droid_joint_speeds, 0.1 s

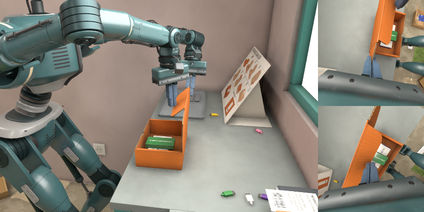R joints 110 13 -112 86 -71 74 -66, 487 -19 192, 6 1 -100, -73 -68 -5, 1. L joints 88 43 -89 86 108 -73 -48, 523 149 170, -1 -43 -90, -100 -4 3, 3. Torso joints 342. Base. Camera 646 -848 519, -22 90 -37, 97 23 -1

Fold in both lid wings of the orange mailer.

[0.25, 0.64, -0.09, 0.80, 0.11, -0.39, 0.43, 0.95, -0.02, 0.00, -0.02, 0.03, -0.03, 0.04, 0.02, 0.97, 0.020, 0.000, 0.000, 0.00]
